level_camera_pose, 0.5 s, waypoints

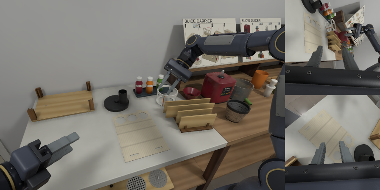R 111 352 571, -54 75 -37, -82 -38 43, 32. L -169 333 259, 49 25 83, 48 -87 -2, 46. Base. Camera 569, 3 56 83, 100 -5 0
R528588393446575463418462543032 L458583315549525583548413498046 B500500500

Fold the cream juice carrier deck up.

R506600404479596479403478495032 L459587315541546579521411541046
